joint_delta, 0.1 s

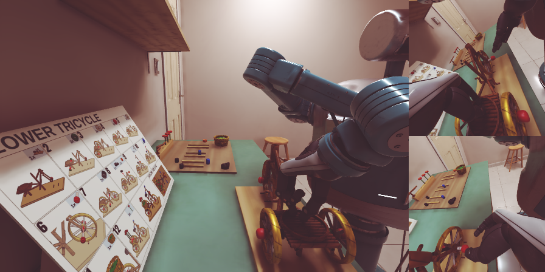R joints 135 9 -107 127 113 -104 -77, 396 -157 893, 68 -43 -60, -73 -47 -50, 18, tips 15 24 125, 15 71 125, 6 43 73. L joints 107 -1 -74 51 110 -80 -56, 580 -80 892, 0 0 -100, 29 96 0, 0, tips 15 -37 124, 16 -57 125, 6 -44 74. Torso joints 136. Base. Camera 923 10 1121, -69 -67 -25, -69 72 -1

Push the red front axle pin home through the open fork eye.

R537566501492553536463500t500500500i500500500m500500500 L500500499500499499500501t499500500i500499500m500500499 B500500500
